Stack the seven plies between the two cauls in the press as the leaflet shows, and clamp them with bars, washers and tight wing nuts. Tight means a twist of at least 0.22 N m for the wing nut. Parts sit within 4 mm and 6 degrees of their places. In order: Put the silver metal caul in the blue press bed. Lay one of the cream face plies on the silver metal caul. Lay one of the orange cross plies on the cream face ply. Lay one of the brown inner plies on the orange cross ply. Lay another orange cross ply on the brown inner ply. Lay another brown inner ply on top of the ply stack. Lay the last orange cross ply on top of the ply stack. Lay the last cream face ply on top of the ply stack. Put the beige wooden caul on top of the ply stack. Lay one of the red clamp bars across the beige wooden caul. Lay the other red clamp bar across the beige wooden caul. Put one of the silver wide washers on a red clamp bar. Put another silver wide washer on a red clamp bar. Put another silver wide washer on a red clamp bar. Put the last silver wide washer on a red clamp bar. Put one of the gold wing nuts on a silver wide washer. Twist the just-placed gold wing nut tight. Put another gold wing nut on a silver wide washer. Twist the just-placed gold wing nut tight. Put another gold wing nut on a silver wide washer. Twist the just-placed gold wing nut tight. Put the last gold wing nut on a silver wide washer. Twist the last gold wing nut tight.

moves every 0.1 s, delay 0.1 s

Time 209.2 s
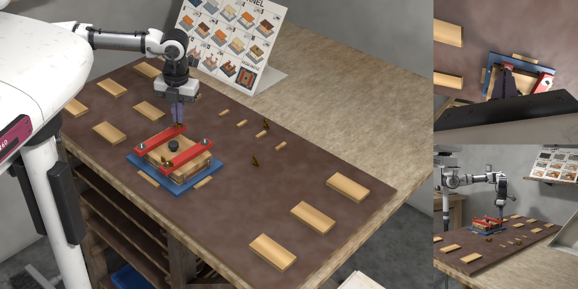C539 R476712538500600502596500471003e386653537

hold
R500501500500524501500
R500501500500548501500e501505501
R500501500499558501500
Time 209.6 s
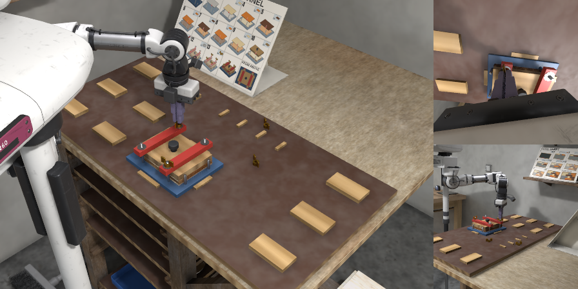C539 R476712538500600502581501441003e386654537

R500501500499555501500e500504500
R500501500500536500500
R500501500500515500500
hold
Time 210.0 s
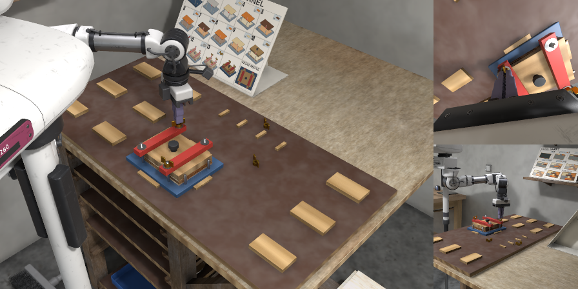C539 R476712538500600501541501409004e386655537

hold
R500501500500524500500
R500501500500548500500e502506501
R500501500500559501500
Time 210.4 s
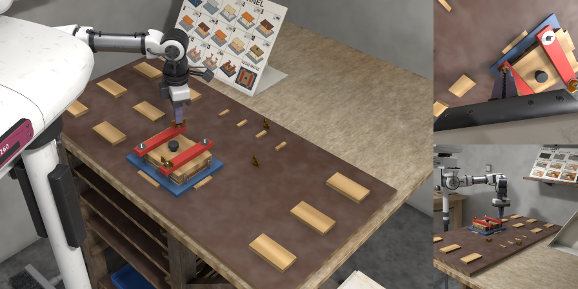C539 R476712538500600501510501401007e386657538

R500501500500557501500e502505501
R500500500500537500500
R501500500500516500500
hold
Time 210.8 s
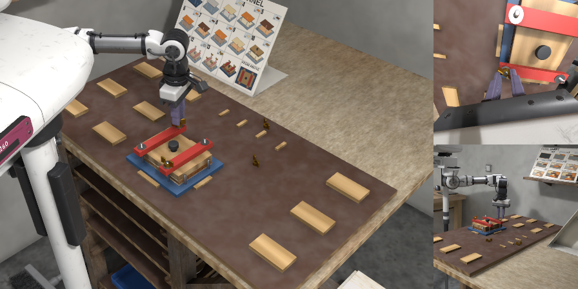C539 R476712538500600501461501408020e386658538

R500500500
R500500500500504500520
hold
hold
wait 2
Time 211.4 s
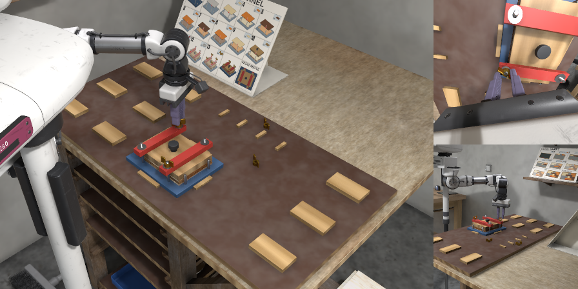C539 R476712538500600501460501408030e386658538

hold
R500499500
R501493501500499500500
R504487502500496500500
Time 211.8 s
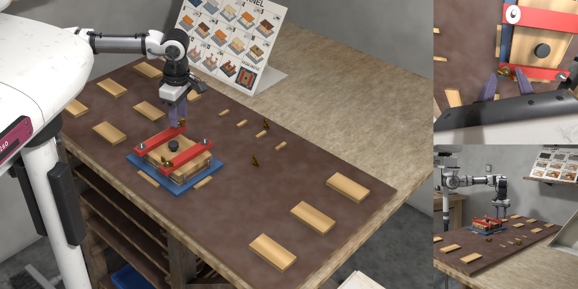C539 R477711539500600501459501409040e387658538

R513486504500487500500e513489502
R524489508500476500497e525490504
R536495512500464500500e536492505
R544500515500455500500e543493504
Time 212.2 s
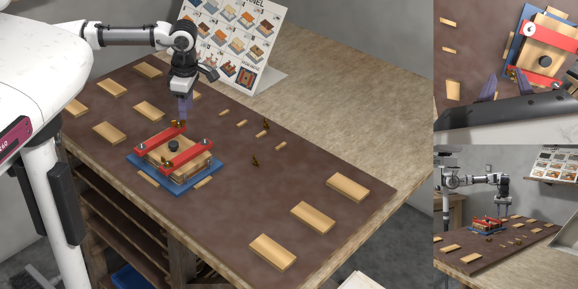C539 R486707542500600501490501401040e396654539

R550504517500449500500e549496503
R553505518500446500500e552499500
R554507518501445500500e555502497
R554507518501445500500e555503493
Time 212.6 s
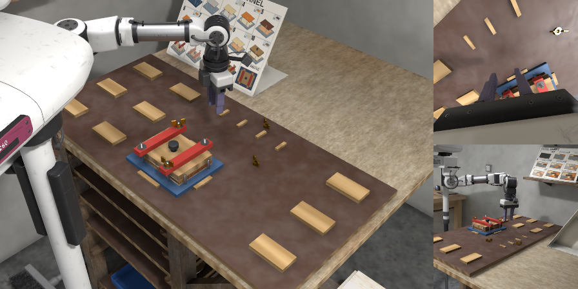C539 R507708549499600499562500421037e418653539

R554507518501445499500e555502489
R554507518502445499500e557505485
R551508517502448500500e557506481
R545512516501454500500e555509478
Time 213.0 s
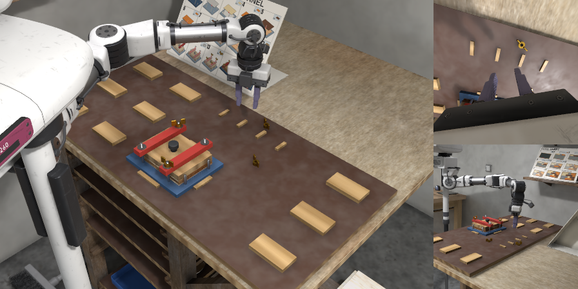C539 R530711556499600499599500488037e443655533

R533518512501466500500e542511480
R522523508501477499500
R511523505501488499500
R504519503
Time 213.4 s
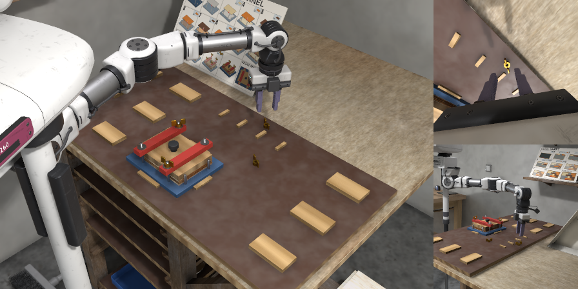C539 R540719560500600499597500525037e456660527

R501511500
R500504500
hold
hold
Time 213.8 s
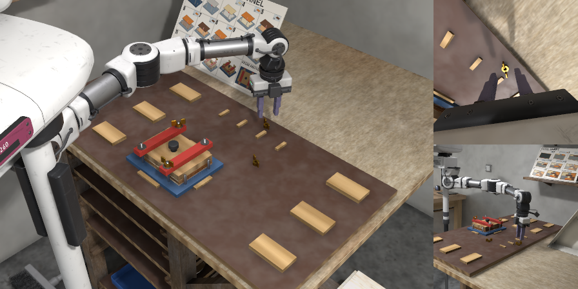C539 R540722560500600500597500525037e456662527

R500506499500499500493
R500512498
R499517498
R499518499500499500500
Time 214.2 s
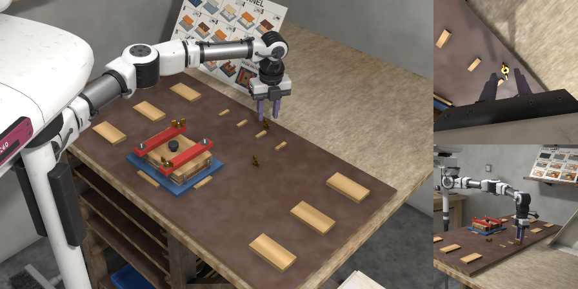C539 R540727559500600500597500526030e456664527

R500517499
R500514499
R500508500
hold
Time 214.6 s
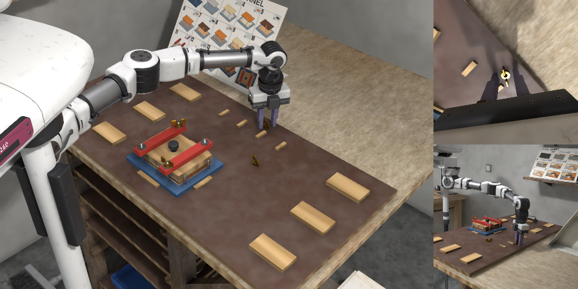C539 R540732559500600500596500527030e456667527

hold
R500500500500500500470
hold
hold
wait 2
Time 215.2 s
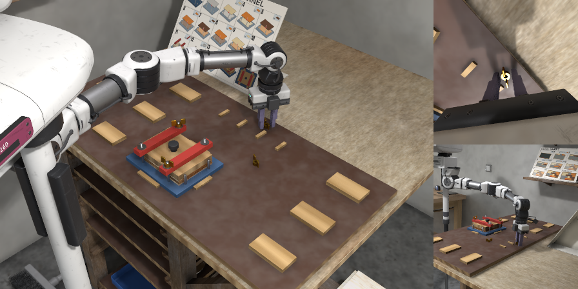C539 R540732559500600500596500527019e456667527

hold
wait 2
R500492500
R500481500e499488502
R500465500e499479501
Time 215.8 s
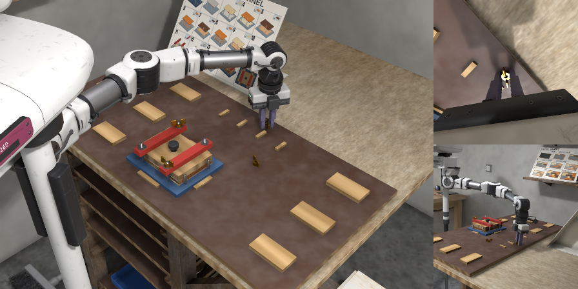C539 R540730559500600500596500527017e456665527

R499454499e498474500
R496447496500501500500
R491448492500502500500
R480456483500503500500
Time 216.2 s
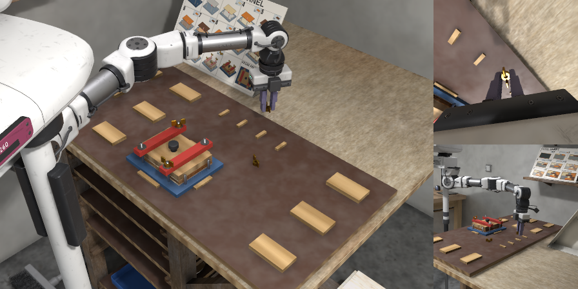C539 R539714559500600500596500526017e454657528

R469468474499504501500e460479516
R461482467499505501500e452482517
R458493464499506501500
R456499462499507500500
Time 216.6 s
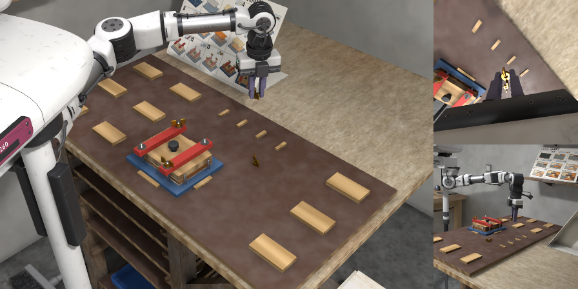C539 R528699549500600501598499521017e439648534

R456500463499507500500e455496510
R456500462499506501500e459494506
R457500462499506501500e461496504
R460502465499506500500e464500503
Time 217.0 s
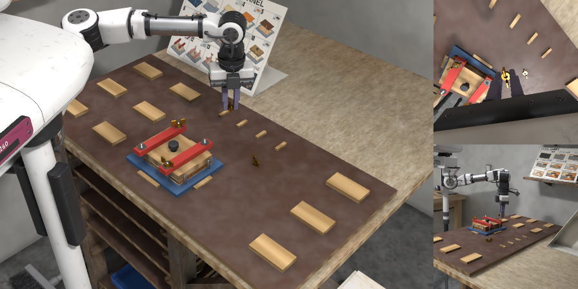C539 R510699533500600501599499512017e419645538

R466504470498505500500e471499501
R478509480499503501500e482503501
R490513490e493505501
R497510497499501500500
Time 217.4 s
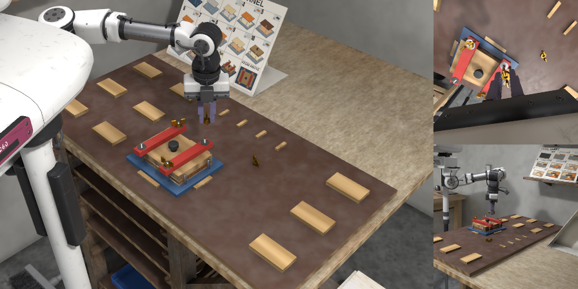C539 R496701521500600501600500505017e407645538

hold
R500500500
hold
hold
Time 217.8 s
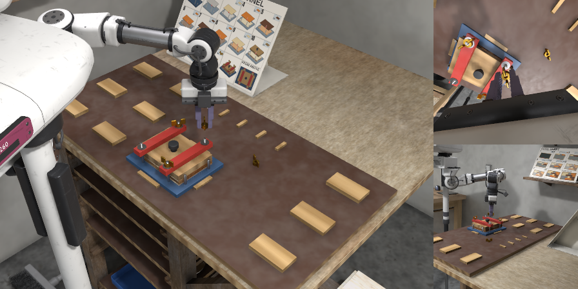C539 R495703520500600500600500504017e406646539

hold
R500506500
R500512499
R500518499501500500500
R500519499
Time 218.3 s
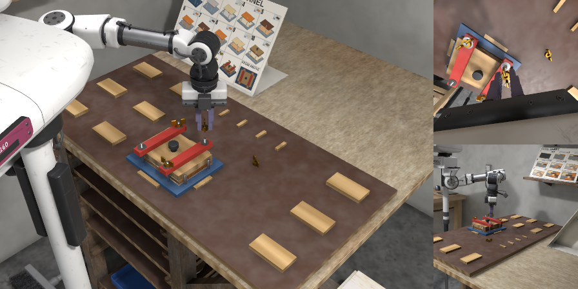C539 R495707520500600500600500504017e407649539

R500517500
R500512500
R500510500
R500508499
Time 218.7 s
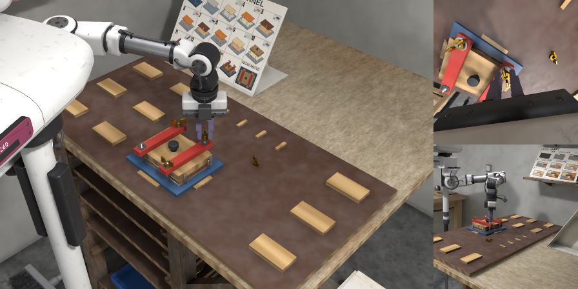C539 R495713520500600501600500504017e407652540

R500505500
hold
hold
R500502500500500500523
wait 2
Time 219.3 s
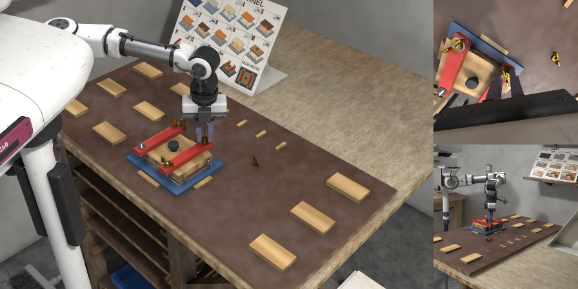C539 R495714520500600501600500504017e407652540

hold
hold
hold
R503499506500499500500
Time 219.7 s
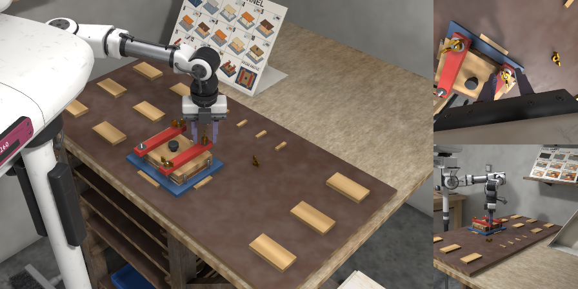C539 R495715520500600501600500504040e407653540

R508500517500497500500e504498500
R514500521500496500500e509499500
R518500516500496500500e514500500
R520500504500496500500e520500499
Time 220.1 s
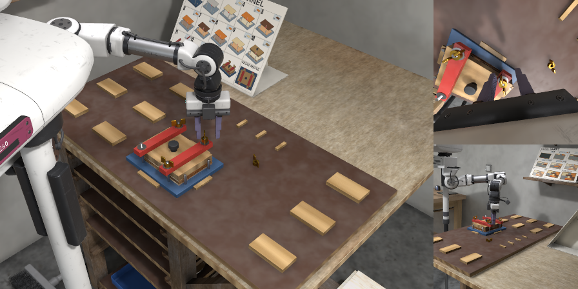C539 R499715526500600500600500508040e411652540

R520500493501496500500
R516500483501495500500
R508500475500495500500
R499500474500496499500
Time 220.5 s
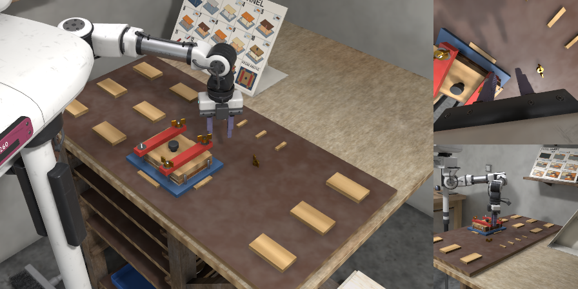C539 R506715523500600501599500515040e418652539

R490499478500496499500
R482499488500496500500e485496501
R478500499499496500500e479496501
R479500510499495501500
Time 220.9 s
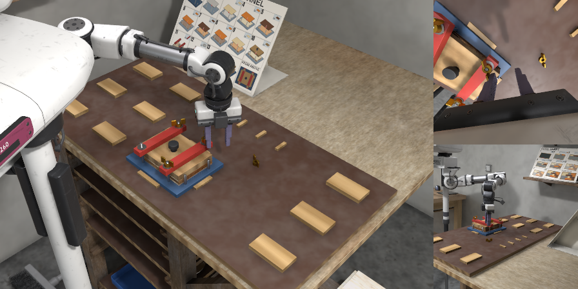C539 R502715515501600501598499520040e413651539

R483500521500495501500
R491500527500496500500
R501500528500496500500
R510500522500496500500
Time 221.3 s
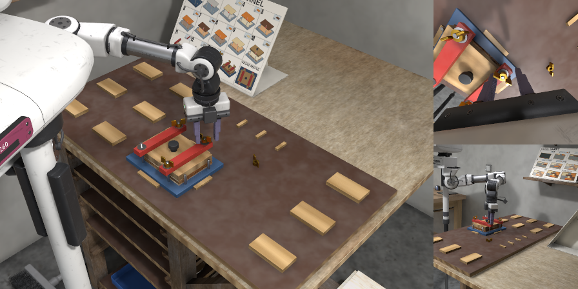C539 R496715524501600501596499526040e407652540

R518500513500496500500
R521500501501496500500e521498499
R521500489501495500500e523495498
R516500480501495500500
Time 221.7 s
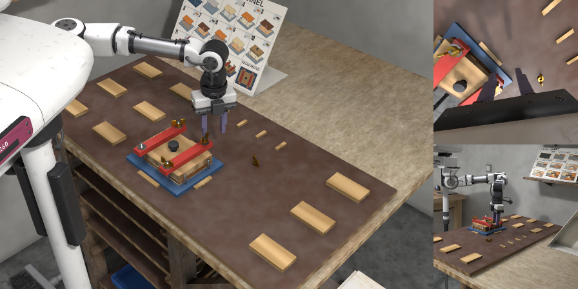C539 R503715527500600501595500532040e415652539

R507500475500496500500
R498500475500496500500
R488500481500496500500
R481500491500496500500
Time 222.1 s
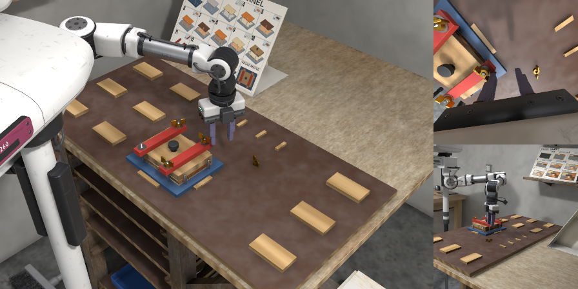C539 R506715519500600501593500537040e418651539

R477500502499495500500e477497501
R479500513499495500500e474498501
R483500523500496500500e479499500
R492500527500496500500e487500500
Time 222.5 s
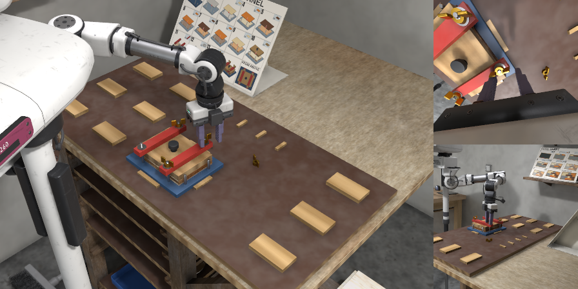C539 R498715519501600501590499543040e410650539

R502500527500496500500
R512500519500496501500
R519500509500496501500
R522500497501496500500
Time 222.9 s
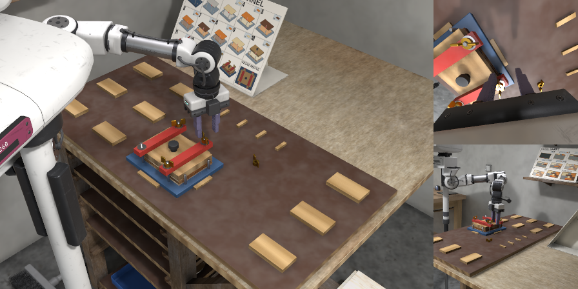C539 R498715529500600500587500549041e410651540

R521500487501496500500
R515500479500495500500
R507500475500495499500e511495498
R496500477500496499500
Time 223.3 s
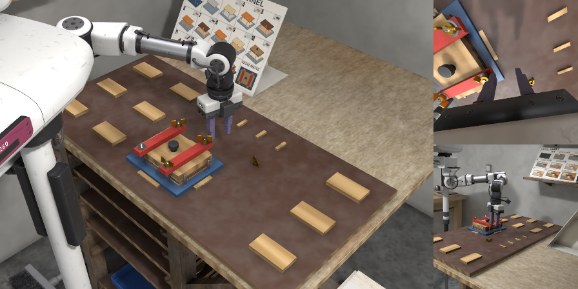C539 R506715524500600501584500555040e417651539

R485500484500496500500
R479500494499495500500
R476500504499495500500
R478500515500496500500
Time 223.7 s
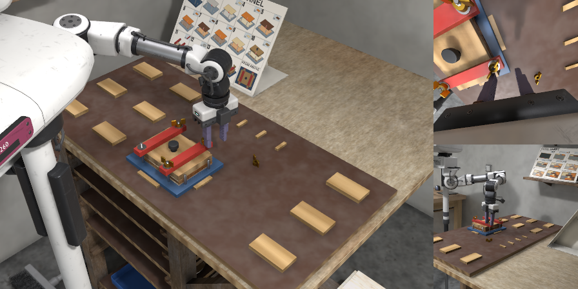C539 R500715519500600501580499560040e410650539

R483500523500496500500
R493499526500496501500
R504499524500496501500e502499500
R514500516500496500500e513499500
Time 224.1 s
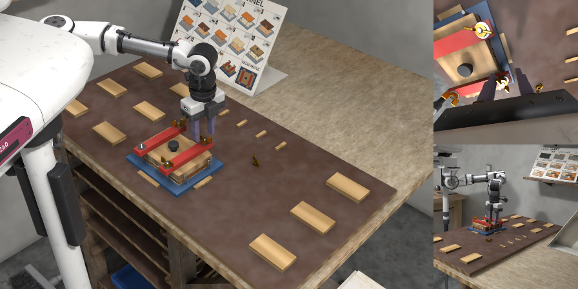C539 R494715527500600501576499565040e406650539

R521500506500495500500e520500500
R523501495501496500500e524498499
R521501485501496500500
R514500479500496500500
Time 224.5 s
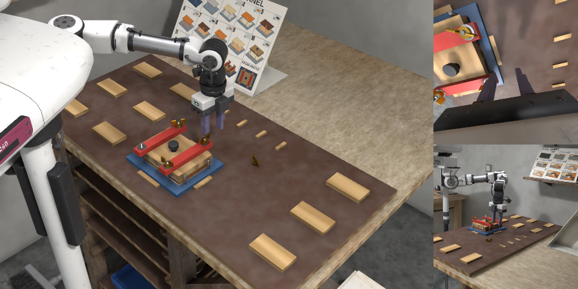C539 R501715529500600501573500569040e412650539

R505500476500495500500
R494500479500495500500
R484499486500496499500
R477499496500496499500
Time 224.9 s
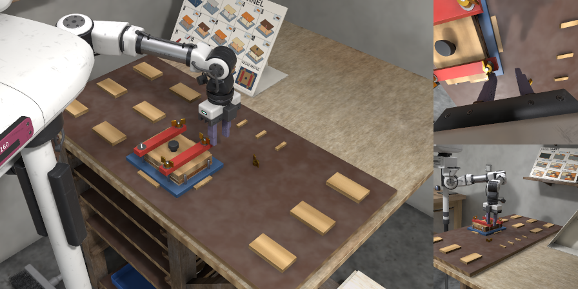C539 R503715520500600501567499574040e414649539

R474500507499496500500e473495500
R477500516499496501500e475498500
R484500523500495501500e481500500
R494497513500496500494
